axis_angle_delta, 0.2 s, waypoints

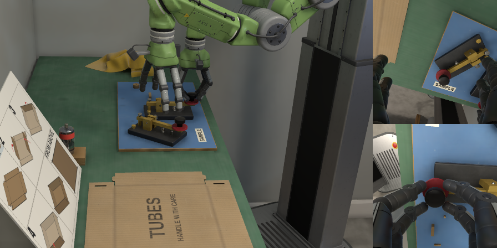R 419 -28 77, 0 0 -100, 97 -26 0, 22, tips 18 -19 146, 18 19 147, -18 19 146, -18 -18 146. L 608 149 167, 0 0 -100, 0 -100 0, 126, tips 18 74 147, 18 -74 147, -18 -74 147, -18 74 147. Base. Camera 1149 1320 705, -42 -80 -43, -89 45 5

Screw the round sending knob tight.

right position: 0.1 0.0 0.0; rotation: 0.00 -0.06 1.00 6.8; gripper: 2.0; thumb: 0.0 0.1 0.0; index: 0.0 -0.1 0.0; middle: 0.0 -0.1 0.0; ring: 0.0 0.0 0.0
left position: 0.0 0.0 0.0
base: 0.0 0.0 0.0
